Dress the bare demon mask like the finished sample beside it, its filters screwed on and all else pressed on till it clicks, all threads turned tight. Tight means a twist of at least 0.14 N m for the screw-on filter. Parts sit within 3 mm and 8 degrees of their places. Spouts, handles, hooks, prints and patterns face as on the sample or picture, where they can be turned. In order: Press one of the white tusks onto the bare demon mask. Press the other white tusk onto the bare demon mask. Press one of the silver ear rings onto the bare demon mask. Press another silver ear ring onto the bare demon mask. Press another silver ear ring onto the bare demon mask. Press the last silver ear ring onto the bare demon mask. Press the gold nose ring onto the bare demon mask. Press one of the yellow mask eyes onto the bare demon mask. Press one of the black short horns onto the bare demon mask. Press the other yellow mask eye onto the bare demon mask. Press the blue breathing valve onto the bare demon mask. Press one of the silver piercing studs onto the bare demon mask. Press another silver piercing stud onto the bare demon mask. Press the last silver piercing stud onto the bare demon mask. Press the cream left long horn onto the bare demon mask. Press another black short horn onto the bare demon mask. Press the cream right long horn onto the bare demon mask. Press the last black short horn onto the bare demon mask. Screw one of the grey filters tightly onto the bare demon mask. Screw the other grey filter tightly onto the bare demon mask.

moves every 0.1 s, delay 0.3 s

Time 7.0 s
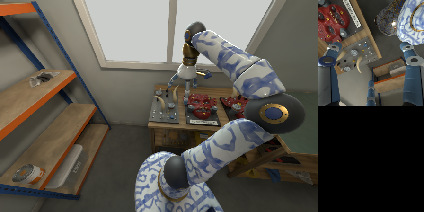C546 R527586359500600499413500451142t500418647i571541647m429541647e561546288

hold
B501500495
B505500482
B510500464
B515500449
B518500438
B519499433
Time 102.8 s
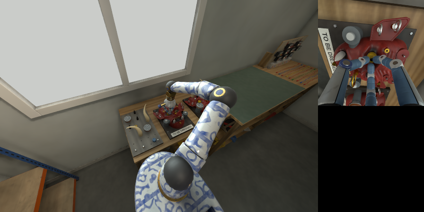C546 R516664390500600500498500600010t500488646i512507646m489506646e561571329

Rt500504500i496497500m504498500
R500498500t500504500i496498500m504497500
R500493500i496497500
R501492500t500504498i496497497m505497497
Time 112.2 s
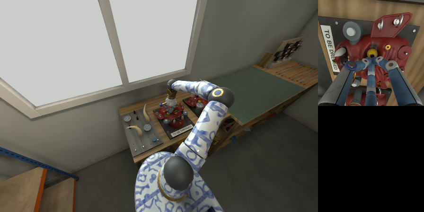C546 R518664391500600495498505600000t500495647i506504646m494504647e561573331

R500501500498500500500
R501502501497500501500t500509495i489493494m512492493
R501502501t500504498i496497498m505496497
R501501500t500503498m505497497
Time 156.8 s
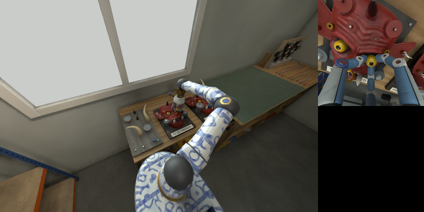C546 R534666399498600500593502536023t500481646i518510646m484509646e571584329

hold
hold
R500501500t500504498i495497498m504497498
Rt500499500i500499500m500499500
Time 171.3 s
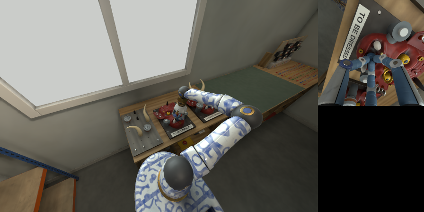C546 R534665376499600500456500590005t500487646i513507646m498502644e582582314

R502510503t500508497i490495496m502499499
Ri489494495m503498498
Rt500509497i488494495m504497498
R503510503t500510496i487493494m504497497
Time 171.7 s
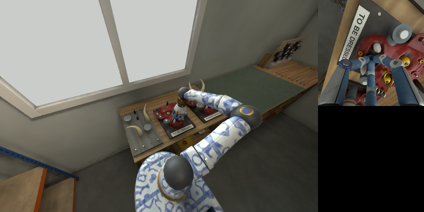C546 R534666376499600500456500590003t500487646i513507646m500501642e582582314

R503511503t500511495i486492493m505497496
R503513503
R503515503t500513494i484491492m506496496
Rt500513494i483490491m506496496
Rt500514493i482489490m506495495
Ri481489490m507495495
Rt500515492i480488489m507495494
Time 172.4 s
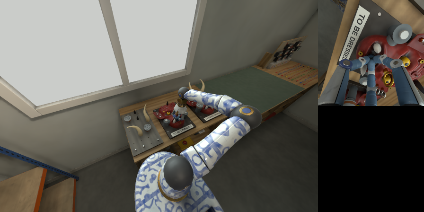C546 R534666376499600500456500590004t500488646i513508645m502500641e582582314

R503515504
R503516504
R503517504
hold
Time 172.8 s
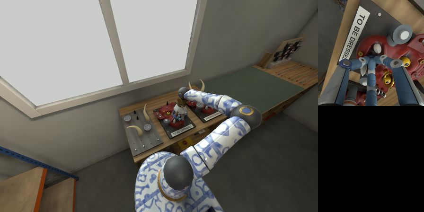C546 R534666376499600500456500590008t500488645i512509645m508497637e582582314

hold
R503518505
hold
hold
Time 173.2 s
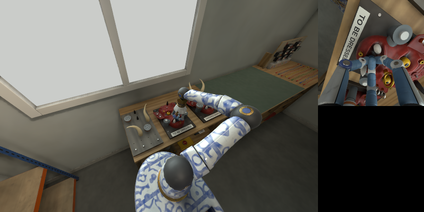C546 R534666376499600500456500590009t500489645i512510645m510496635e582582315

R504513505t500513495i482487490m498499502
R504508505t500512495i484487491m497500503
R504502505i484488491m496500502
R503497504t500511495i485489492m496501502
R502495503t500507496i489492494m492503504
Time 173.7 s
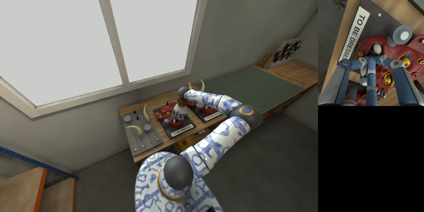C546 R534666376499600499456500590009t500489645i512509646m510496636e582582314

R501494502t500499499i498496498m483508508
R501495501t500492502i505501501m476512511
Ri507501501
Rm484509507
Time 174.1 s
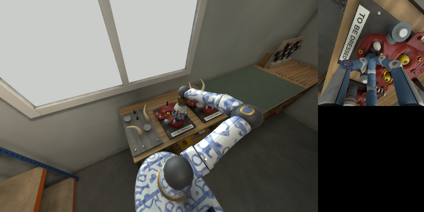C546 R534663376499600500456500590005t500490645i509508645m508497636e581580313

Rt500498500
hold
Rt500504500i498499500m502499500
Rt500505500i496498500m504497500
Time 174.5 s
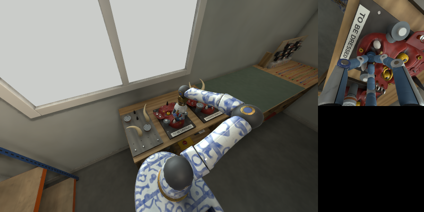C546 R534663376499600500456500590018t500483647i515509646m486508646e581580312

R500501500t500505500
Rt500505500i496498500m504497500
Rt500505500i496498500m504498500
Rt500505500i496498500m504498500
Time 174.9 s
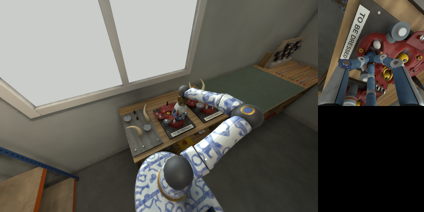C546 R534663376499600500456500590012t500487647i513507646m488507647e581580312

Rt500505500i496497500m505498500
Rt500505500i496497500m505497500
Ri496497500
R500501500t500503498i497498498m503498498
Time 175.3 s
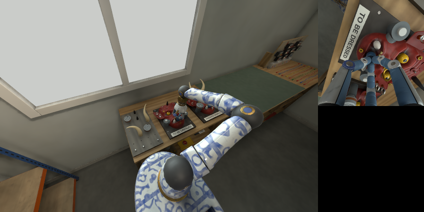C546 R534663376499600500456500590003t500492647i509506647m492505647e581580312

Rt500506497i494496497m507496496
R500502500
hold
R500502500
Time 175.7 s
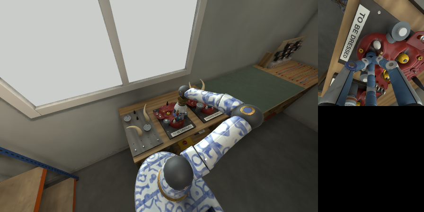C546 R534663376499600500456500590000t500494647i507504647m493504647e581580312

hold
hold
hold
R500504500
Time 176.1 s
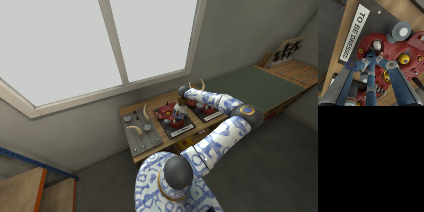C546 R534664376499600500456500590000t500494647i507504647m494505647e581580313

R500508500e502507502
R500509500t500505497i495497497
R500511500t500511494i488493492m513492492
R500511500t500516490i481489486m520487486
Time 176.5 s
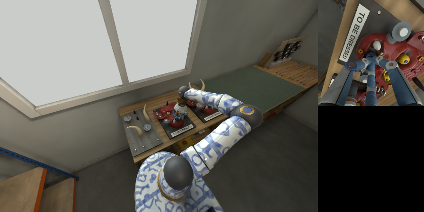C546 R534664376499600500456500590000t500494647i507504647m494505647e581581313

R501513500t500518489i479487484m522486484
Ri479488485
R500512500t500517490
hold
hold
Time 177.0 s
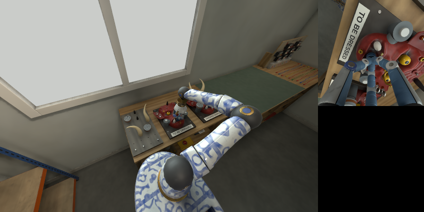C546 R534665377500600501456499590000t500495646i506504646m495505646e582582314

R500509500
R500505500
R500496500
R498487498i480488486m520487486
R491480491t500509494i487492491m513491490
R483480482t500495498i501500497m499499497
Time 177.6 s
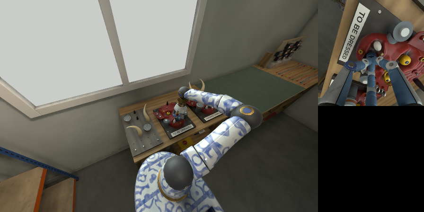C546 R534665376500600500456500590000t500495646i506504646m495504647e581581313

R472487473t500485500i511506500m488505500e496486494
R464495466t500486501i512507501m488507501e495488497
R460501462i510506502e493489500
R460505461e491489504
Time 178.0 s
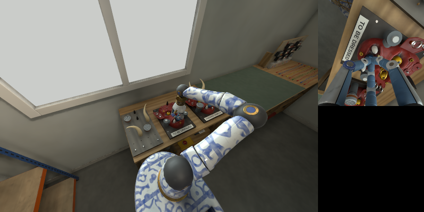C546 R527657369500600500456500590004t500489645i508505645m492504645e580575310

R460509462t500499500m498501500e488490509
R461513463e485492514
R462519464e483496520
R465524467
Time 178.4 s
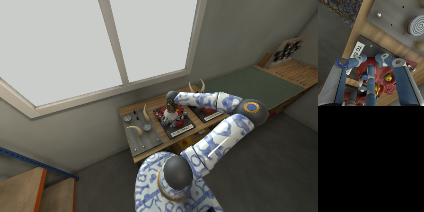C546 R511659353500600501456500590026t500479647i518510647m482510647e576570311

R474528476
R483528484
R491522491
R497515497
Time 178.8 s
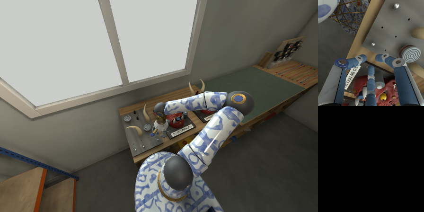C546 R498667341501600500456500590026t500479647i518510647m482510647e569568318

R499508499
hold
R500500500
hold
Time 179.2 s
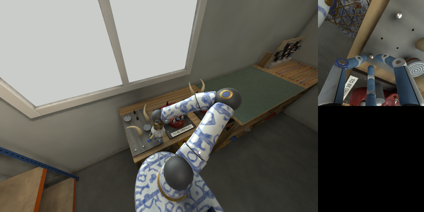C546 R495676337500600500456500590026t500479647i518510647m482510647e564571326

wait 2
R500505500
R500509501
R500511501
R500511500t500503500i497499500m503498500
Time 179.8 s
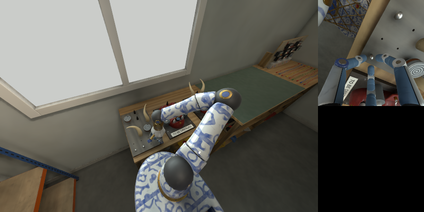C546 R495676337500600500456500590026t500479647i518510647m482510647e564571326

R500508500t500505500i495497500m505497500
R500505500t500505500e502506503
Rt500505500i495497500m505497500
Rt500505500i495497500m505497500
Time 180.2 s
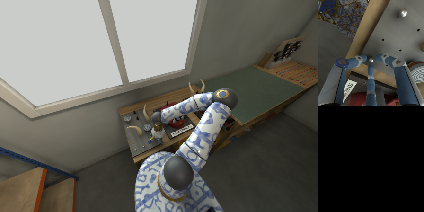C546 R495680337500600500456500590025t500480647i518510647m482510647e563574329

Rt500505500i495497500m505497500
Rt500501500i499499500m503498500
Rt500504497i494496496m506496496
Rt500509495i489493493m511494493
